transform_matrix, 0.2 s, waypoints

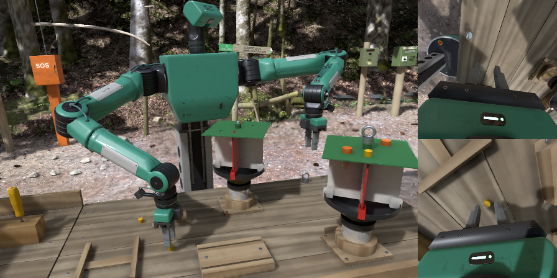R 595 -271 820, -1 0 -100, -89 45 0, 33. L 440 348 987, 0 0 -100, 100 -5 0, 32. Base. Camera 1353 -361 1368, -91 28 -29, 30 95 -4
right matrix: -0.455 -0.891 -0.005 0.595 -0.891 0.455 -0.004 -0.271 0.006 0.003 -1.000 0.820; gripper: 0.033
left matrix: 0.045 0.999 0.003 0.440 0.999 -0.045 -0.003 0.348 -0.003 0.003 -1.000 0.987; gripper: 0.032
base: 0.000 0.000 0.000

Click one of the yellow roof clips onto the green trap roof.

right matrix: -0.455 -0.891 -0.005 0.595 -0.891 0.455 -0.004 -0.270 0.006 0.003 -1.000 0.814
left matrix: 0.045 0.999 0.003 0.440 0.999 -0.045 -0.004 0.348 -0.004 0.003 -1.000 0.987
